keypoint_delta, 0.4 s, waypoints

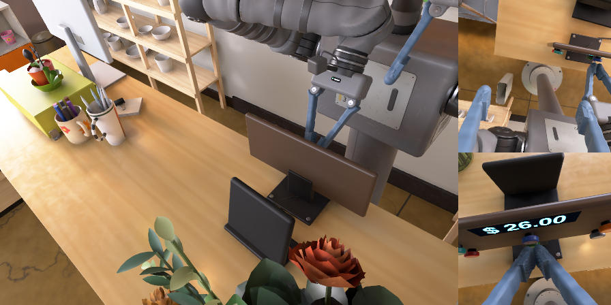R 109 486 455, -38 82 -42, -74 0 67, 0. L 262 303 374, 0 100 0, -75 -1 66, 124. Camera 1689, -10 72 69, 99 13 0

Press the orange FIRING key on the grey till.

R461499564505502498498502504 L500500501500500500500500499
